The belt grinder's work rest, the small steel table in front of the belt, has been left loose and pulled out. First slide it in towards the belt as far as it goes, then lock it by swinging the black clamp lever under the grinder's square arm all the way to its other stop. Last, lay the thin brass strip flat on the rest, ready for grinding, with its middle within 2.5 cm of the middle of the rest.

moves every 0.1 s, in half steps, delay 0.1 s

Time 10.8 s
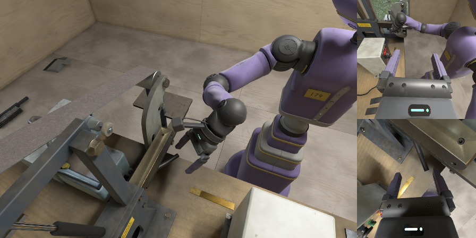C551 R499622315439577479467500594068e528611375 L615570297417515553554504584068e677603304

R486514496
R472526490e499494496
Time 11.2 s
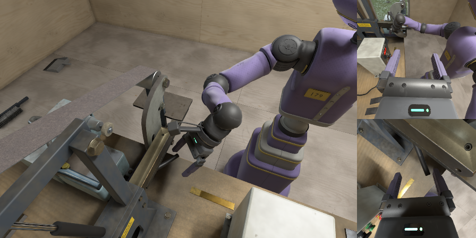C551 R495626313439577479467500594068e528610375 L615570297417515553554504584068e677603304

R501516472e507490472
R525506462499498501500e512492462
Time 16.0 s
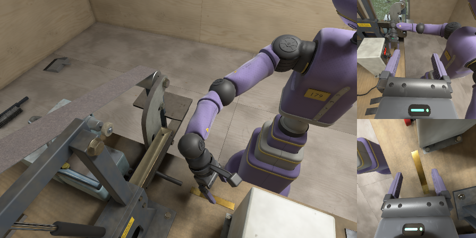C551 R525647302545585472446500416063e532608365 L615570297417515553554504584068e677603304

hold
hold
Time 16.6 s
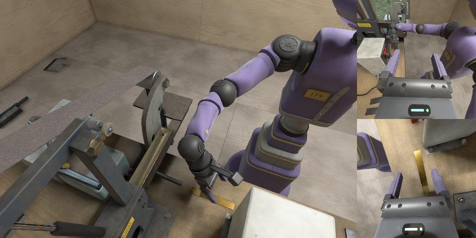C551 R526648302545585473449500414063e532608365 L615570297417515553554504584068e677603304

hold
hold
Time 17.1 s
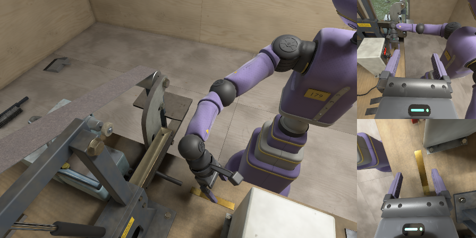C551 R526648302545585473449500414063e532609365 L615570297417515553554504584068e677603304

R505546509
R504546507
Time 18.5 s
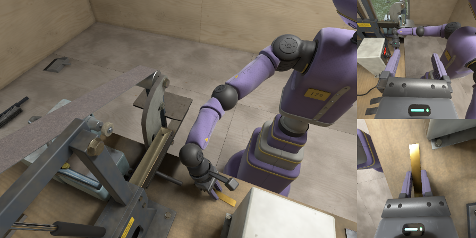C551 R526660303546585473449500414019e534613364 L615570297417515553554504584068e676603304

hold
hold
R503478506501502501500
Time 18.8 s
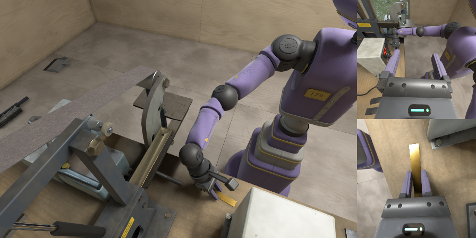C551 R526660303546585473449500414019e534613364 L615570297417515553554504584068e676603304

R501452510500508500500
R499434525499520499500
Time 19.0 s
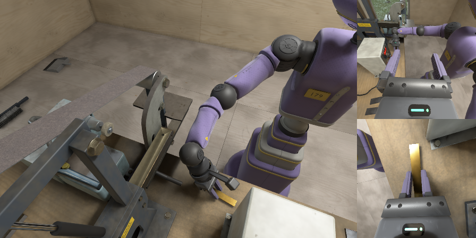C551 R526656304544585472447500415019e532612367 L615570297417515553554503584068e676603304

R497426541499532499500
R496426547499536496500 L503498506
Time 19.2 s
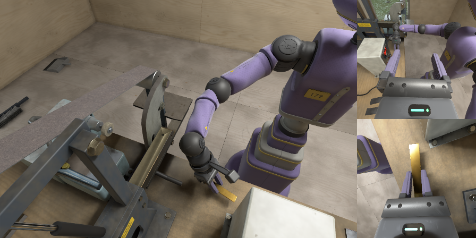C551 R525648308541585467437500422019e527611377 L615570297417515553555504584068e677603304

R496432547499538496500
R499440547500538497500
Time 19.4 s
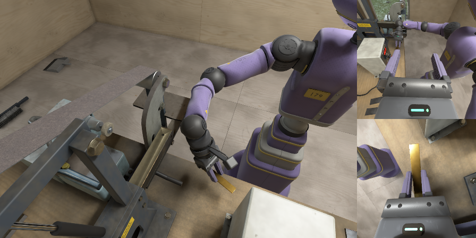C551 R525640313537584461426501433019e525608385 L615570297417515553555504584068e677603304

R500444548500536497500
R500446548500536497500
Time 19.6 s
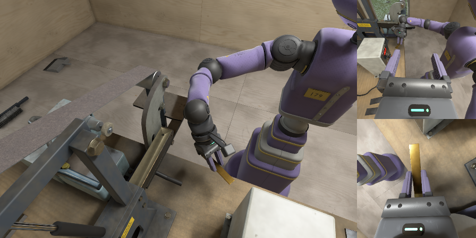C551 R525634318531584456417501444019e524605393 L615570297417515553555504584068e676603304

R500450548500538497500
R503456548500538497500
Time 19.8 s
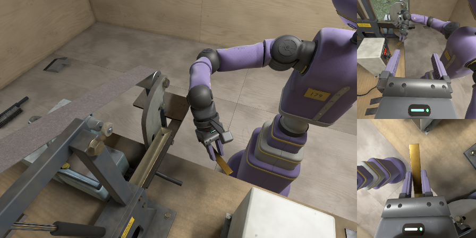C551 R524629323525584452410502456019e524600401 L615570297417515554555504584068e676603304

R502458547501538499500
R499460547501538499500
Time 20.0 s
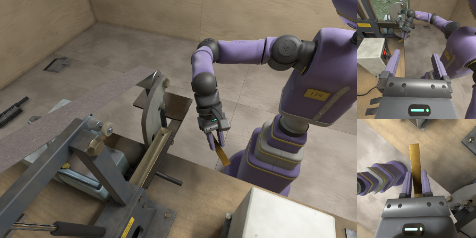C551 R525625329518584449405503470019e525595408 L615570297417515554555504584068e676603304

R498464545501538499500
R498466545500538500500
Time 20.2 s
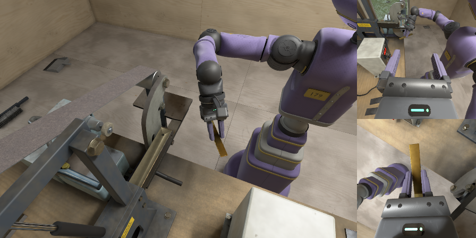C551 R524621333511584447401503484019e526590414 L615570297417515554555504584068e676603304

R498468545500536500500
R496472544501536499500
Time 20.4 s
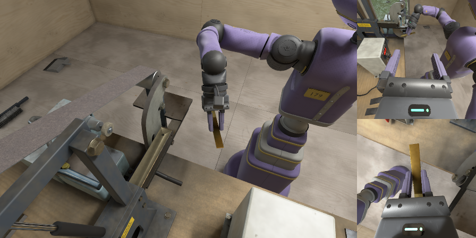C551 R524617338503584446400503499019e529585419 L615570297417515554555504584068e676603304

R495474542501538499500
R494476541501538499500
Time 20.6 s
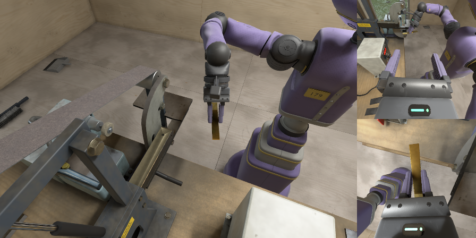C551 R523615343496585447401504514019e533582424 L615570297417515553555504584068e676603304

R491478538501536499500
R490482536503536500500
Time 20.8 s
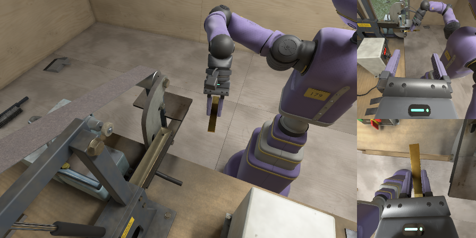C551 R522612347489585448404504527019e536579427 L615570297417515553555504584068e676603304

R490484536501536501500e516488515
R488484535501536501500
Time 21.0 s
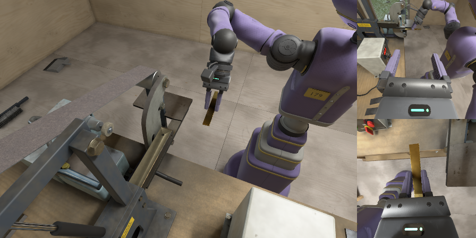C551 R520610351481585451409504541019e538577430 L615570297417515553555504584068e676603304

R487484533501538499500
R483488532501538499500
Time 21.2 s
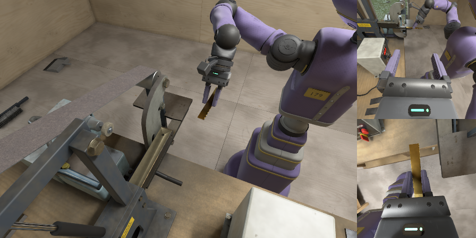C551 R519609354475585455416504554019e540576431 L615570297417515553555504584068e676603304

R482490530501536501500
R482490527501536501500
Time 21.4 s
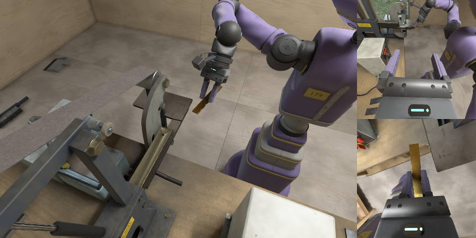C551 R516608358468585459424503565019e542574432 L615570297417515553554504584068e676603304

R480490526503538500500
R478492523503538500500
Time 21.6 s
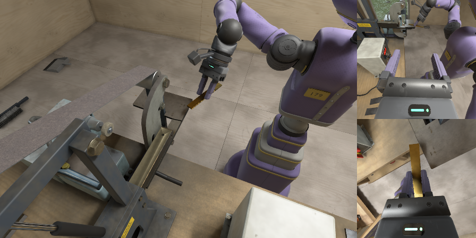C551 R514607360463586465435503576019e543572432 L615570297417515553554504584068e676603304

R476494521501536501500
R473496521501536501500
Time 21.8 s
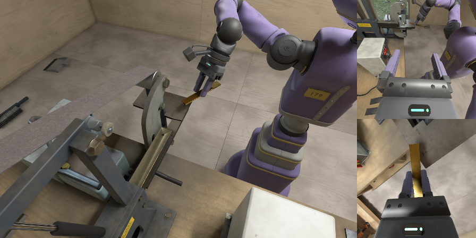C551 R511606362458586471446502584019e543571431 L615570297417515553554504584068e676603304

R473496521500538500500
R471498518501538501500
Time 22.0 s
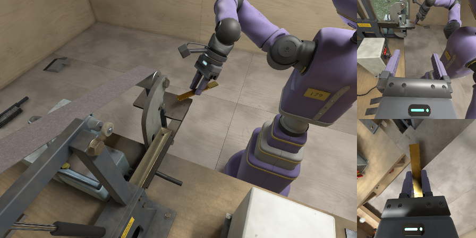C551 R508606365454586478459502591019e542569430 L615570297417515553554504584068e676603304

R470498514501538501500
R468500513501538501500
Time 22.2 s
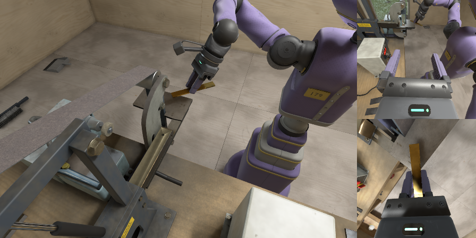C551 R504606366451586485473501596019e541568428 L615570297417515553554504584068e676603304

R467502511501536501500
R466502510501536501500
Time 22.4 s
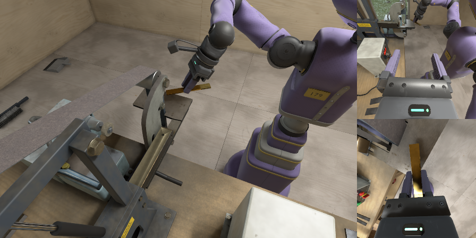C551 R500607367449586493488501599019e539568425 L615570297417515553554504584068e676603304

R464504508501538501500
R462504505500538503500
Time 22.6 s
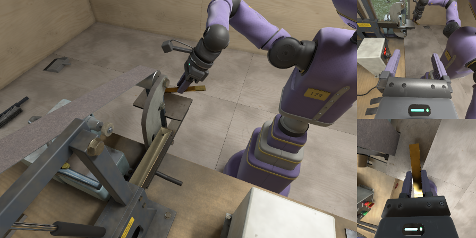C551 R495607368449586501502500600019e537568421 L615570297417515553554504584068e676603304

R460506504500536503500
R459506502501536501500
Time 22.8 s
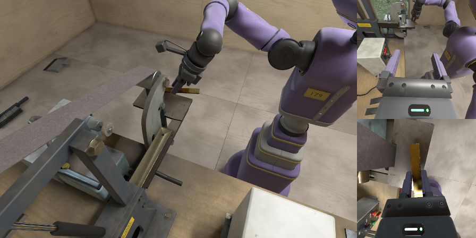C551 R490608368449586509517500599019e534568417 L615570297417515553554504584068e676603304

R459506499501534501500
R467506500500528503500
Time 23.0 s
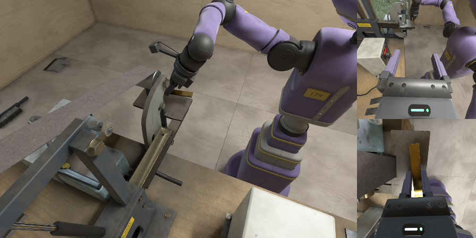C551 R485609368451585516530499595019e532569412 L615570297417515553554504584068e676603304

R479502500499520501500
R492498500499510501500
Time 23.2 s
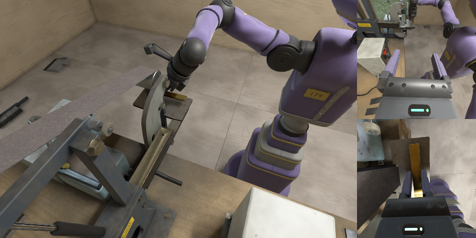C551 R482610367452585520538500592019e531568409 L615570297417515553554504584068e676603304

R501498501
hold
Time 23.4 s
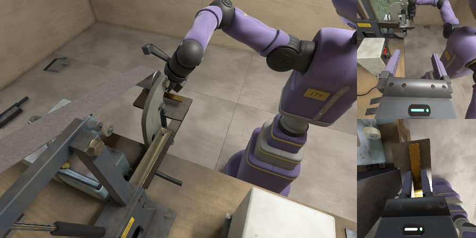C551 R482610367452585520539500592019e531568408 L615570297417515553554504584068e676603304

hold
R504516502
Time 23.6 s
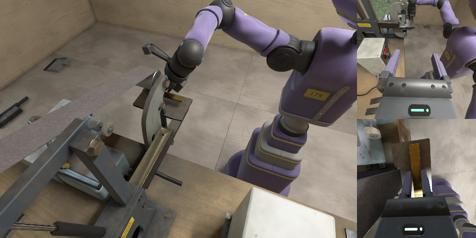C551 R482610367452585520539500592019e531568408 L615570297417515553554504584068e676603304

R507532502
R506528503
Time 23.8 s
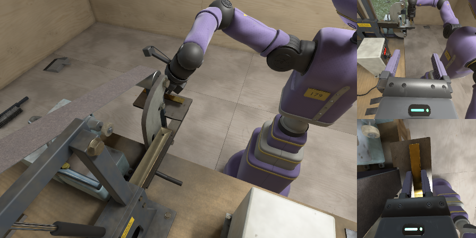C551 R482614367452585521539500592019e530570408 L615570297417515553554504584068e676603304

R504516502
R506506503
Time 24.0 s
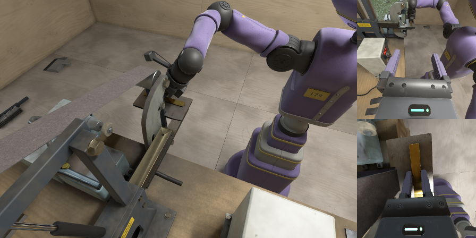C551 R482615367451585521539500592019e530570408 L615570297417515553554504584068e676603304

hold
R503504503
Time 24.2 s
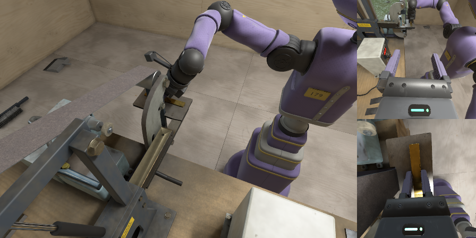C551 R483615367451585521539500592019e530570409 L615570297417515553554504584068e676603304

hold
R503506503499500499515
hold
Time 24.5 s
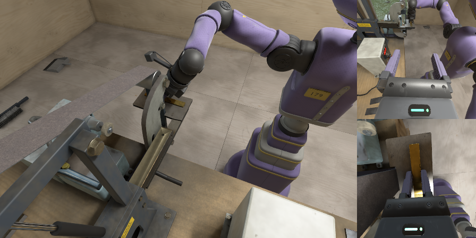C551 R483615367451585521539500592019e530570408 L615570297417515553554504584068e676603304

hold
hold
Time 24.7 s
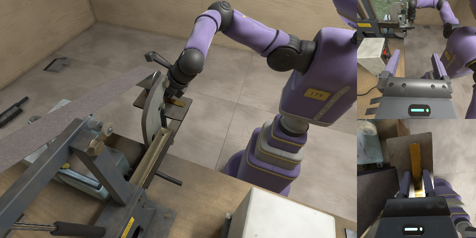C551 R483615366451585520539500592033e530570408 L615570297417515553554503584068e676603304

R504502507 L503498506
R507484507
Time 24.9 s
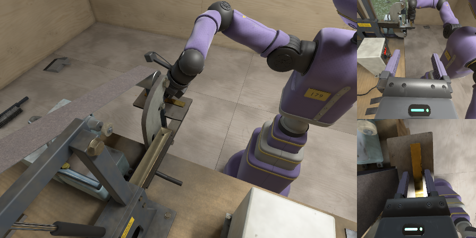C551 R483615367451585520539500592034e530570409 L615570297417515553554504584068e676603304

R510460508
R513432515500502500500
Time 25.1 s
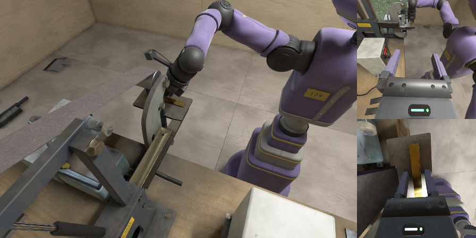C551 R483611367452585520539500592034e531569409 L615570297417515553555504584068e676603304

R517416525
R516428523501502501500
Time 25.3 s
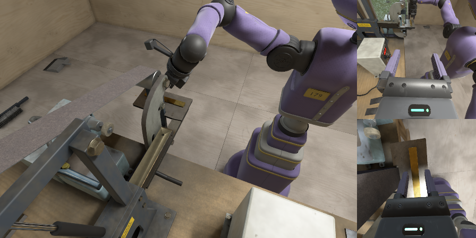C551 R485602370452585521540500592034e533565411 L615570297417515553555504584068e676603304

R512450519
R505474512 L501500501
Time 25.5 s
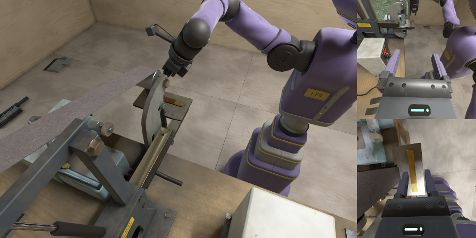C551 R486596372452585521540500591034e535563412 L615570297417515553554504584068e676603304

hold
hold
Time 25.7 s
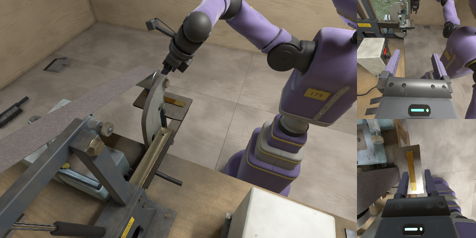C551 R486596372452585521540500592034e535563412 L615570297417515553554504584068e676603304

hold
hold
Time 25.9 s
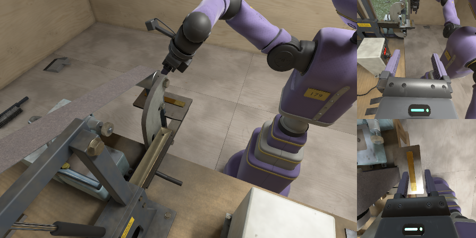C551 R486596372452585522540500591034e535563412 L615570297417515553554504584068e676603304

R504498502
hold
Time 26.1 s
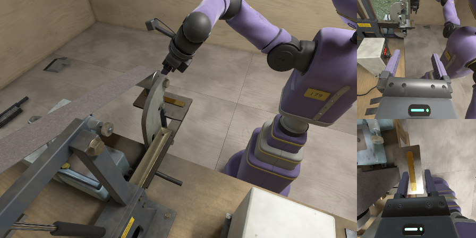C551 R486596372452585522540500591034e535563412 L615570297417515553554504584068e676603304

hold
hold
